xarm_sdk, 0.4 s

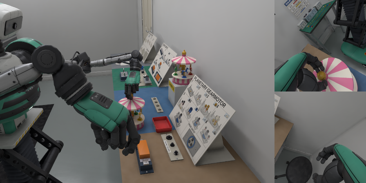R 498 -401 1210, -1 -1 -100, 98 -18 -1, 34, tips 15 22 124, 24 72 126, 6 71 125, -10 40 66, -21 39 60. L 495 282 993, 1 0 -100, 29 96 0, 25, tips 16 -26 124, 24 -67 125, 6 -66 125, -10 -42 57, -22 -40 53. Base. Camera 561 -768 1512, -3 90 -43, 100 1 -4
right.set_servo_cartesian([498.1, -400.9, 1209.7, -179.7, 0.4, 79.8])
right.set_gripper_position(302)
right.move_thumb(15.0, 22.3, 124.1)
right.move_index(24.2, 71.6, 125.7)
right.move_middle(5.8, 71.1, 125.2)
right.move_ring(-10.0, 40.3, 65.9)
right.move_little(-21.0, 39.1, 59.8)
left.set_servo_cartesian([494.8, 281.8, 992.9, 179.9, 0.3, 163.4])
left.set_gripper_position(225)
left.move_thumb(15.6, -26.1, 124.3)
left.move_index(23.8, -66.6, 125.4)
left.move_middle(6.1, -66.5, 125.5)
left.move_ring(-9.8, -41.5, 57.5)
left.move_little(-22.1, -39.9, 52.5)
base.move(0.0, 0.0, 0.0)

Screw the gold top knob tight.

right.set_servo_cartesian([497.9, -400.8, 1209.7, -179.7, 0.4, 79.8])
right.set_gripper_position(303)
right.move_thumb(15.1, 22.3, 124.1)
right.move_ring(-10.1, 40.4, 65.5)
right.move_little(-20.6, 39.1, 59.8)
left.set_servo_cartesian([494.0, 284.1, 994.4, 180.0, 0.7, 203.7])
left.set_gripper_position(237)
left.move_thumb(15.4, -26.5, 124.3)
left.move_index(23.8, -67.2, 125.4)
left.move_middle(6.1, -67.7, 125.6)
left.move_ring(-9.8, -40.3, 63.7)
left.move_little(-20.9, -38.8, 58.0)
